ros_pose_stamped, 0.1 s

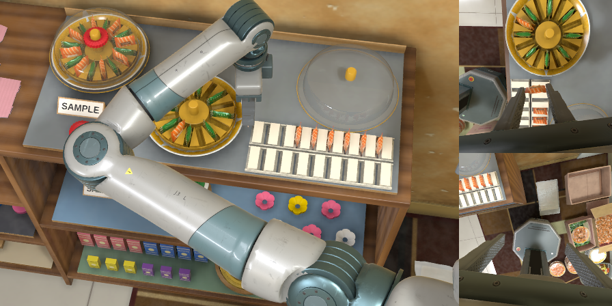R 356 65 1145, 0 0 -100, 0 -100 0, 128. L 408 551 952, 1 0 -100, 88 48 1, 44. Base. Camera -352 168 2213, 44 25 -86, 47 -88 -1
right_pose: {position: {x: 0.3559, y: 0.0649, z: 1.1450}, orientation: {x: 1.000, y: 0.000, z: -0.001, w: 0.001}}
right_gripper: {position: 0.1280}
left_pose: {position: {x: 0.4081, y: 0.5511, z: 0.9523}, orientation: {x: 0.510, y: 0.860, z: 0.000, w: 0.005}}
left_gripper: {position: 0.0440}
base: {forward: 0.0000, left: 0.0000, turn_left: 0.000}

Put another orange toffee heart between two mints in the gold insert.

right_pose: {position: {x: 0.3561, y: 0.0648, z: 1.1450}, orientation: {x: 1.000, y: 0.000, z: -0.001, w: 0.001}}
left_pose: {position: {x: 0.3687, y: 0.6113, z: 0.9491}, orientation: {x: 0.441, y: 0.898, z: 0.000, w: -0.001}}
left_gripper: {position: 0.0415}
